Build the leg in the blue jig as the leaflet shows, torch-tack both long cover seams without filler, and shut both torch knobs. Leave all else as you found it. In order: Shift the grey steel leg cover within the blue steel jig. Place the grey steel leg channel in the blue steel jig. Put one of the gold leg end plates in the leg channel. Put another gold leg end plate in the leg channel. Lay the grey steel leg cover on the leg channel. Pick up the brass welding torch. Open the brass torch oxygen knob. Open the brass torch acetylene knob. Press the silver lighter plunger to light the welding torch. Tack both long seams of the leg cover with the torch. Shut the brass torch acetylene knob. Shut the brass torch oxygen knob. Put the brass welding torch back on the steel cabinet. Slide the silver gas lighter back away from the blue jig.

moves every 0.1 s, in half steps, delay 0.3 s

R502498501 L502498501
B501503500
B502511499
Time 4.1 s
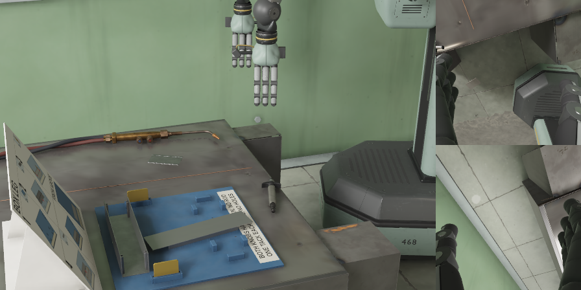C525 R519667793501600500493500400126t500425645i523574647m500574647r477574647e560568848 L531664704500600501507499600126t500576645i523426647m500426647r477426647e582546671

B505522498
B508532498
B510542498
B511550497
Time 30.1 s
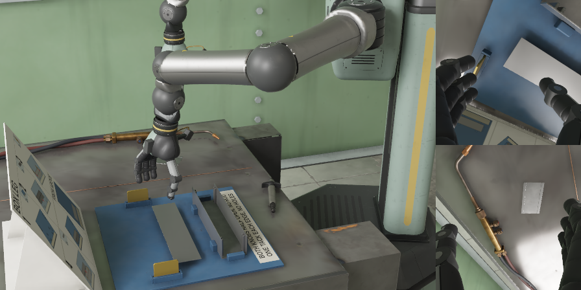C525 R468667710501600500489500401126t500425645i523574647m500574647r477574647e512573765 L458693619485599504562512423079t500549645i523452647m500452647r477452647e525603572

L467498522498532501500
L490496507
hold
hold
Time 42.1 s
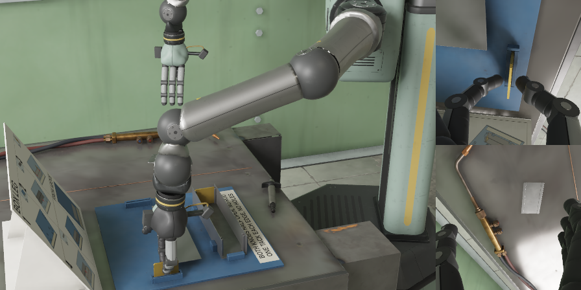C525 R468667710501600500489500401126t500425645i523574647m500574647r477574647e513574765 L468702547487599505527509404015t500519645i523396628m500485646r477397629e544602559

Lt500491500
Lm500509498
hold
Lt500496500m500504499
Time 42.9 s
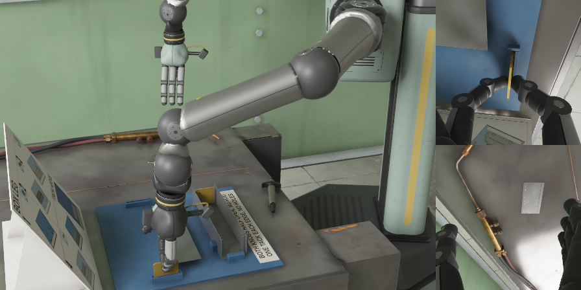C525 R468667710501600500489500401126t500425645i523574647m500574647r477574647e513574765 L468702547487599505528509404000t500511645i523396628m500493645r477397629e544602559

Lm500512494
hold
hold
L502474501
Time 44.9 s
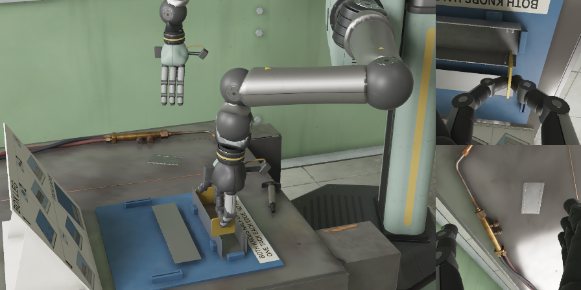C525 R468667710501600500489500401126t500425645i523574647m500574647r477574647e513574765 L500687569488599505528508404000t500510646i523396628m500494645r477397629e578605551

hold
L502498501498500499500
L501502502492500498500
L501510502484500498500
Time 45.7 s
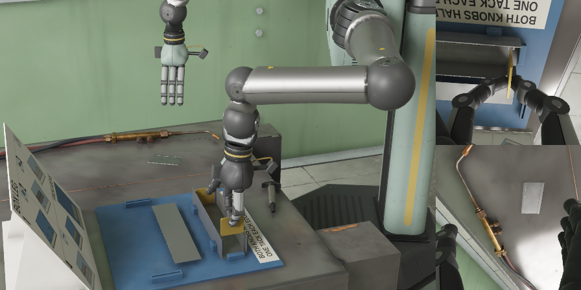C525 R468667710501600500489500401126t500425645i523574647m500574647r477574647e513574765 L504689571490599498528501404000t500510646i523396628m500494645r477397629e579605551

L502526501
L502528501
L502530501
L502526501
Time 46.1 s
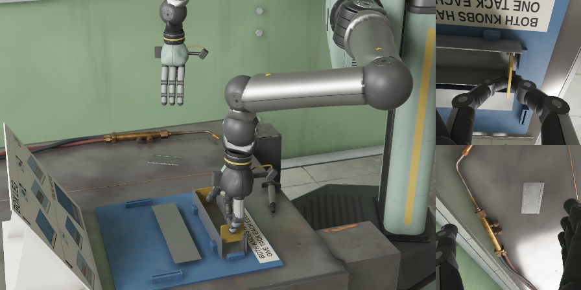C525 R468667710501600500489500401126t500425645i523574647m500574647r477574647e513574765 L504694571490599498528500404000t500510646i523396628m500494645r477397629e577605551

L501514502
hold
hold
hold
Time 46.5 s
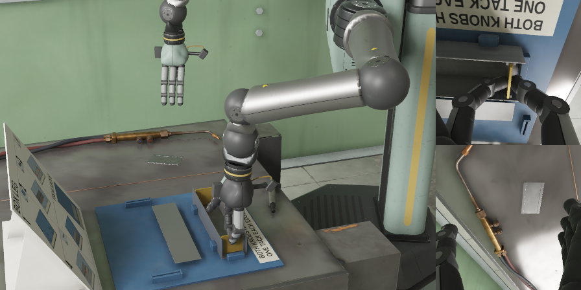C525 R468667710501600500489500401126t500425645i523574647m500574647r477574647e513574765 L503701571490599498528500404000t500510646i523396628m500494645r477397629e576605551

Lt500509500m500491501
L502498501498500499500t500515499i500501500m500489501
Lt500513497
Lt500510499m500492501
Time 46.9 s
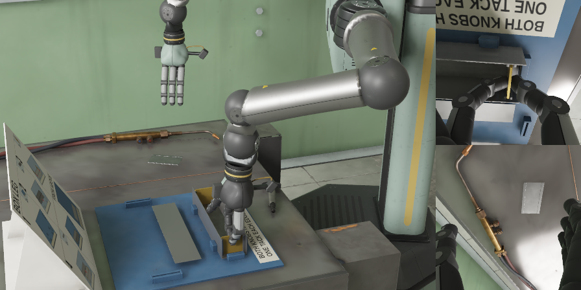C525 R468667710501600500489500401126t500425645i523574647m500574647r477574647e513574765 L504701571490599498528501404000t500510646i523396628m500494645r477397629e576605551

Lt500501501m500498501
L502498501500500500500t500497501m500501500
Lt500495501i500502503m500503500
Li500506506
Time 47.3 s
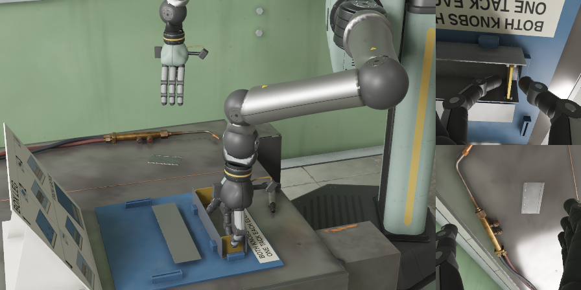C525 R468667710501600500489500401126t500425645i523574647m500574647r477574647e513574765 L504701571490599497528500404022t500523644i523397628m500483646r477397629e576605551

Li500506506
Li500505504
Li500498498
Li500494494
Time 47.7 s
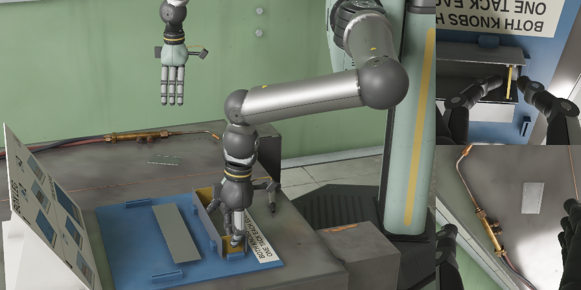C525 R468667710501600500489500401126t500425645i523574647m500574647r477574647e513574765 L504701571490600497528500404016t500519645i523398630m500485646r477397629e576605551

L502496501i500494494
L501484502i500494494
L501470502i500494494
L500466500i500494494
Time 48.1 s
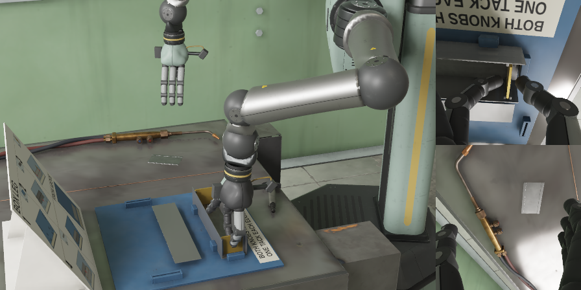C525 R468667710501600500489500401126t500425645i523574647m500574647r477574647e513574765 L504701571491600497529500404015t500518645i523401633m500486646r477397629e576605551

L500468500i500494494
L499480502i500494494
L499490502i500495495
hold
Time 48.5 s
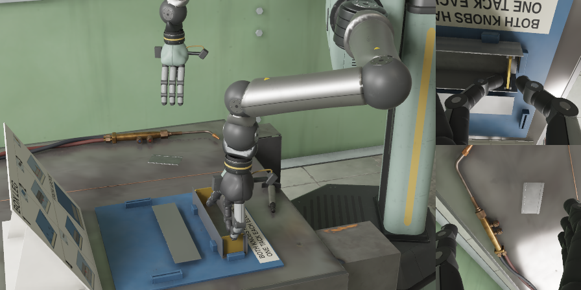C525 R468667710501600500489500401126t500425645i523574647m500574647r477574647e513574765 L504696571490600497528500404015t500518645i523400631m500486646r477397629e577604551

L502498501
L499498502500504500500t500515500i500521513m500481501r500524514
L485498510501522498500t500524499i500562517m500474500r500558519
L470498519499540498500t500525500i500556515m500473500r500553516
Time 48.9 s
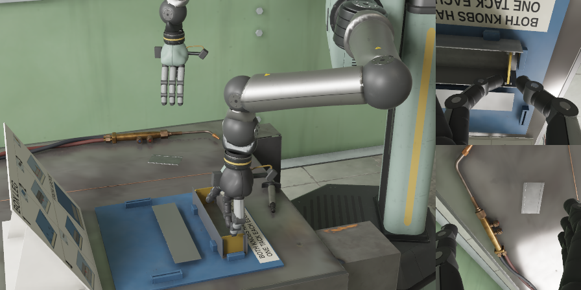C525 R468667710501600500489500401126t500425645i523574647m500574647r477574647e513574765 L503694571490599497528500404015t500518645i523398630m500486646r477397629e577604551

L464496523499548496500t500521499i500534504m500480499r500531505
L462496523499552496500t500514500i500507499m500488500r500510499
L464496523501552496500m500493500
L464496523501552496500
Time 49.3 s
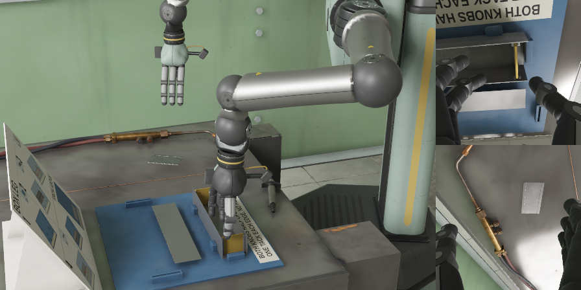C525 R468667710501600500489500401126t500425645i523574647m500574647r477574647e513574765 L499694573492600499508499400059t500539645i523451647m500461647r477447648e573604551

L464496523499550498500
L462496523499550498500
L464496523499550496500
L464496523499550496500
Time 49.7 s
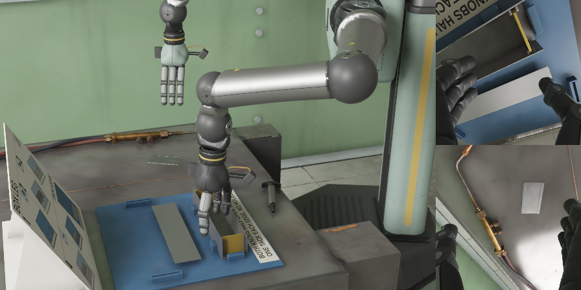C525 R468667710501600500489500401126t500425645i523574647m500574647r477574647e513574765 L491694578495600501468500405078t500549645i523452647m500452647r477452647e561602553

L462496523501550496500
L462496523501550498500
L464496523499552498500e449490527
L464496523499552496500e444486530
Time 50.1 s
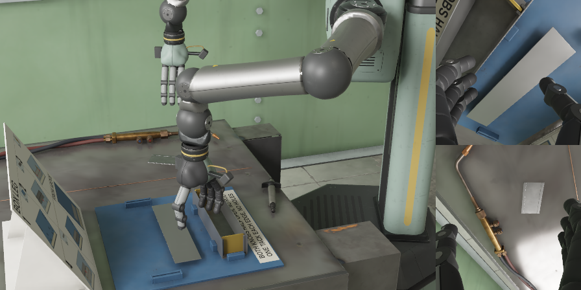C525 R468667710501600500489500401126t500425645i523574647m500574647r477574647e513574765 L482693583499600502435501424079t500549645i523452647m500452647r477452647e550601557

L462496525499550496500e443482532
L467496522499546498500e452482530
L480496513500528500500e472488519
L495498505500510500500
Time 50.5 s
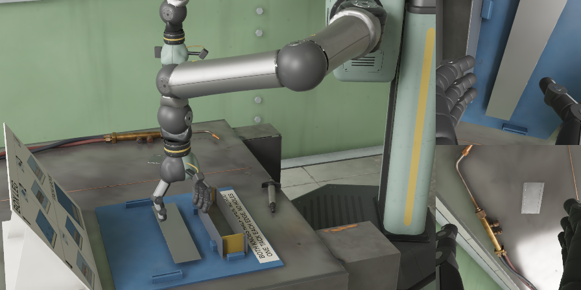C525 R468667710501600500489500401126t500425645i523574647m500574647r477574647e513574765 L474693588503600502411503455079t500549645i523452647m500452647r477452647e539599562

hold
hold
L502514499t500498500i500501500m500501500r500502500
L502530499t500495500i500505500m500505500r500505500
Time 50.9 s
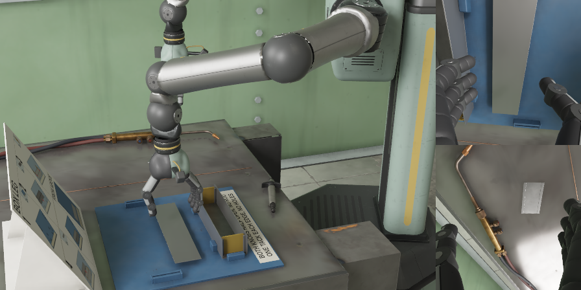C525 R468667710501600500489500401126t500425645i523574647m500574647r477574647e513573765 L470693591504600501404504472079t500549645i523452647m500452647r477452647e532596566

L502536499
L502534499i500505500m500505500r500505500
L502532501i500505500m500505500r500505500
L502530501i500505500m500505500r500505500
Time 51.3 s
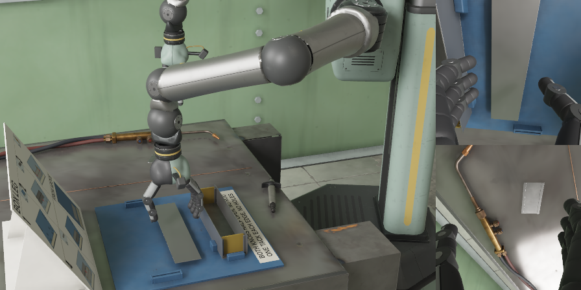C525 R468667710501600500489500401126t500425645i523574647m500574647r477574647e513573765 L470697590504600501404504472075t500547645i523454647m500454647r477455647e532598567

L502528501t500498500i500505500m500505500r500505500
L502526501t500496500i500505500m500505500r500505500
L502516501i500505500m500505500r500505500
Lt500496500i500505500m500505500r500505500
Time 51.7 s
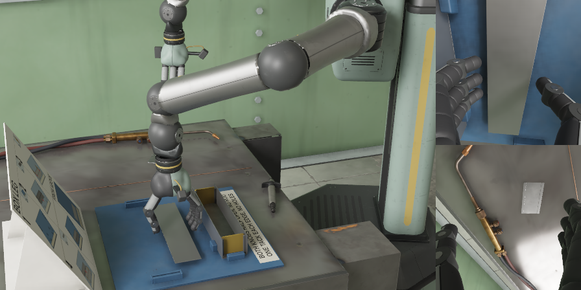C525 R468667710501600500489500401126t500425645i523574647m500574647r477574647e513573765 L470705590504600501404504471067t500545645i523460647m500460647r477460647e530601567

Lt500495500i500505500m500505500r500501500
Li500505500m500505500r500499500
Lt500500499i500501500m500501500r500501500
Lt500496499i500501499m500501499r500503499
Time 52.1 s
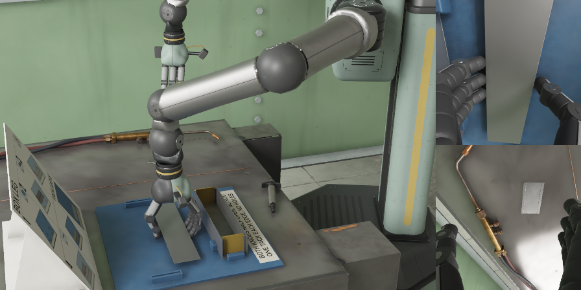C525 R468667710501600500489500401126t500425645i523574647m500574647r477574647e513573765 L470708590503600501404504472059t500542645i523465647m500465647r477465647e530602568

Lt500493498i500503499m500503499r500505499
Lt500490499i500504499m500504499r500505499
L501492502
L501474502t500490499i500505500m500505500r500505500
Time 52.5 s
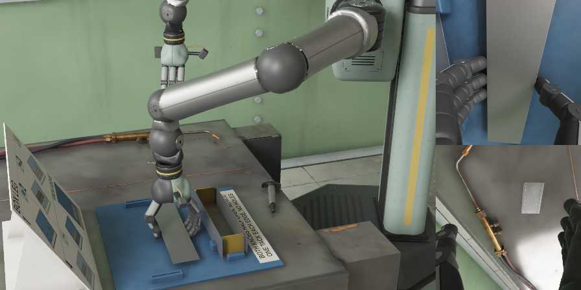C525 R468667710501600500489500401126t500425645i523574647m500574647r477574647e513573765 L470708590503600501404504471057t500541645i523466647m500466647r477466646e530602568

L499454502t500491499
L502444501
L504442501
L515446506
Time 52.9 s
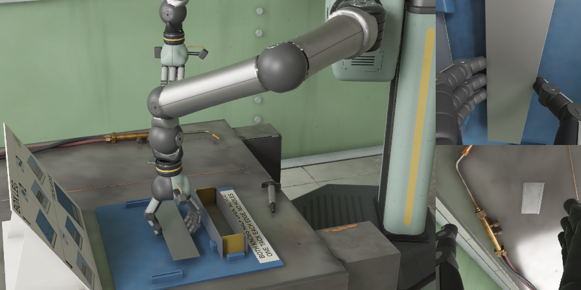C525 R468667710501600500489500401126t500425645i523574647m500574647r477574647e513573765 L470705590504600501404504471056t500540645i523466647m500466647r477466646e530602568

L530458511
L547476517
L561492521
L564500522
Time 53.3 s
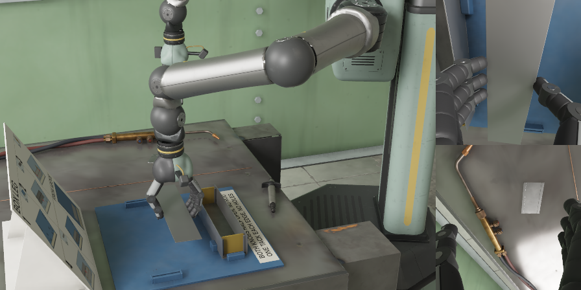C525 R468667710501600500489500401126t500425645i523574647m500574647r477574647e513573765 L473694591503600501404503472055t500540645i523467647m500466647r477466647e534598565

L567502521
L567502521498500499500
L561500521
L537498515
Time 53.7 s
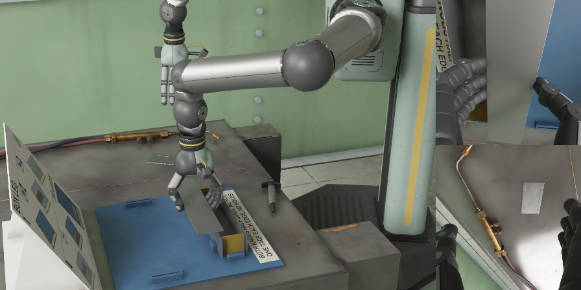C525 R468667710501600500489500401126t500425645i523574647m500574647r477574647e513573765 L485693595503600501404503471055t500540645i523467647m500466647r477466647e542599560

hold
hold
hold
L504504501507500490500
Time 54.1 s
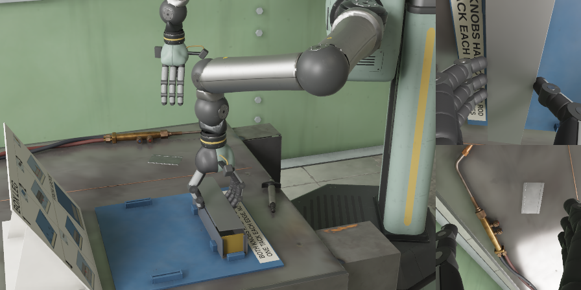C525 R468667710501600500489500401126t500425645i523574647m500574647r477574647e513573765 L496694598503600500404503471055t500540645i523467647m500466647r477466647e548600557

Re499504496 L506510500515500483500e483496508
L504514499511500489500
L502514501
L502514501
